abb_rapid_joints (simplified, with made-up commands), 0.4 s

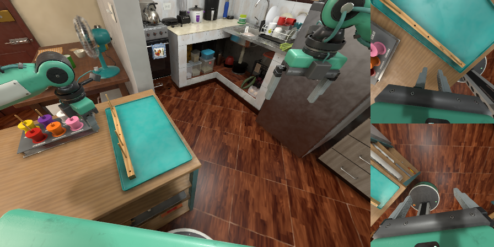R joints 114 51 -92 108 -70 101 -121, 521 -247 325, 0 0 -100, 0 -100 0, 110. L joints 94 78 -84 124 95 -98 19, 444 387 195, 0 1 -100, -46 -89 -1, 27. Torso joints 566. Base. Camera 133 11 578, 68 9 -72, 13 -99 0
T_ROB_R: MoveAbsJ [114.3,50.8,-91.9,107.9,-70.0,101.3,-121.1], v10, fine, tool0;
T_ROB_R: g_MoveTo 110.0;
T_ROB_L: MoveAbsJ [93.9,77.5,-84.4,123.7,95.4,-98.0,19.4], v10, fine, tool0;
T_ROB_L: g_MoveTo 26.7;
Set_torso [566.1];
Set_base [0.0,0.0,0.0];

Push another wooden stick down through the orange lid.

T_ROB_R: MoveAbsJ [114.2,50.8,-91.8,107.9,-70.0,101.3,-121.1], v10, fine, tool0;
T_ROB_L: MoveAbsJ [90.8,69.6,-84.2,131.2,94.6,-95.3,34.6], v300, fine, tool0;
